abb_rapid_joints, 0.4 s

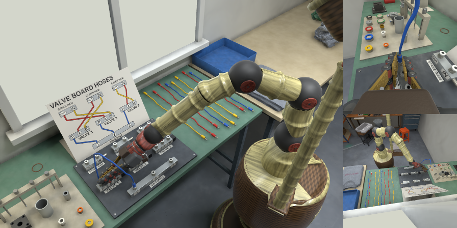R joints -33 5 56 76 115 26 -134, 608 499 74, 42 73 -54, 87 -49 2, 12. Torso joints 71. Base. Camera 23 892 1049, 39 -61 -69, -84 -54 -1
MoveAbsJ [-32.7,4.6,56.1,76.1,114.6,25.5,-133.8], vmax, fine, tool0;
g_MoveTo 11.9;
Set_torso [70.6];
Set_base [0.0,0.0,0.0];

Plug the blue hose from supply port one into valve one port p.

MoveAbsJ [-32.8,5.4,55.0,76.6,113.0,24.8,-132.1], vmax, fine, tool0;
g_MoveTo 0.0;
